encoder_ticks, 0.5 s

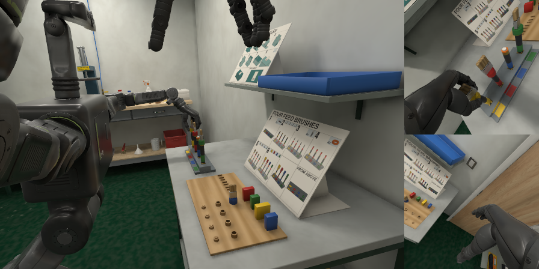R joints 151 72 -82 94 -82 116 -156, 324 -422 498, 0 0 -100, 100 -1 0, 96, tips 15 -12 123, 21 106 124, 4 106 125, -13 107 122, -28 104 102. L joints 114 90 -108 92 106 -58 -28, 443 501 147, 0 0 -100, -90 43 0, 20, tips 24 -29 124, 27 -63 126, 6 -63 125, -10 -43 56, -22 -42 51. Torso joints 252. Base. Camera 255 -701 462, 19 94 -28, 97 -22 -7
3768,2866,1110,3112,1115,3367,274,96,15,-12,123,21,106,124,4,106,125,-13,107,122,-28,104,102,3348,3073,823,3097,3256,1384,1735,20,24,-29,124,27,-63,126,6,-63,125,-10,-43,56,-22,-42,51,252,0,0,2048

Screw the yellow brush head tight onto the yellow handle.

3768,2866,1110,3112,1115,3367,274,96,15,-12,123,21,106,124,4,106,125,-13,107,122,-28,104,102,3348,3071,823,3095,3261,1383,1728,36,17,-20,124,25,-73,125,6,-73,125,-10,-42,60,-22,-42,54,252,0,0,2048
